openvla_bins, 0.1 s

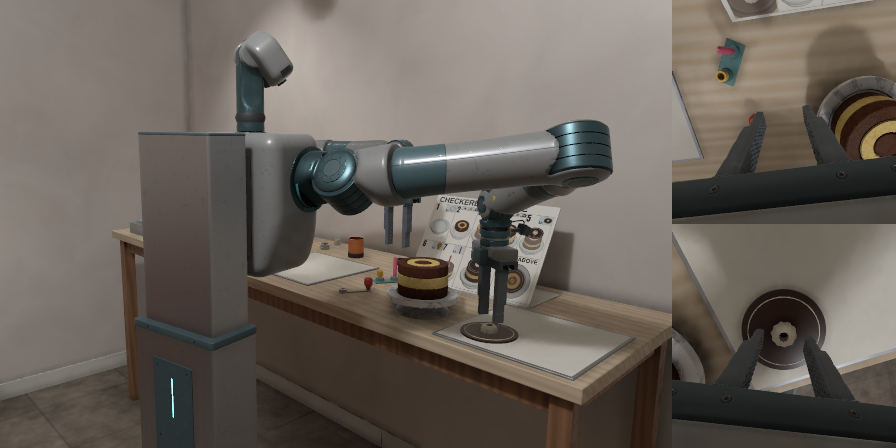R 363 209 1309, -1 99 16, 25 16 -95, 55. L 179 51 1626, -1 99 17, 70 12 -71, 52. Base. Camera 475, 1 -99 -17

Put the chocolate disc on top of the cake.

128 128 128 128 128 128 110 123 129 144 128 128 128 103 128 128 128
